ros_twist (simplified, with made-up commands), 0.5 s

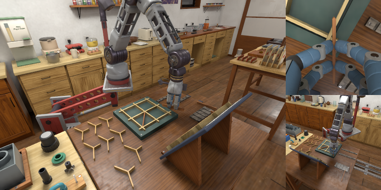R 587 -435 877, -3 1 -100, 51 86 -1, 0, tips 19 -6 146, 18 9 146, -18 8 146, -18 -7 146. Base. Camera 356 -1079 1335, 10 86 -50, 99 -13 -2

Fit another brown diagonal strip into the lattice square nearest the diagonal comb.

twist: {linear: {x: -0.146, y: 0.030, z: -0.034}, angular: {x: 0.03, y: 0.01, z: 0.53}}
gripper: {position: 0.000}
thumb: {thumb_x: 0.000, thumb_y: 0.000, thumb_z: 0.000}
index: {index_x: 0.000, index_y: 0.000, index_z: 0.000}
middle: {middle_x: 0.000, middle_y: 0.000, middle_z: 0.000}
ring: {ring_x: 0.000, ring_y: 0.000, ring_z: 0.000}
cmd_vel: {linear: {x: 0.000, y: 0.000}, angular: {z: 0.000}}
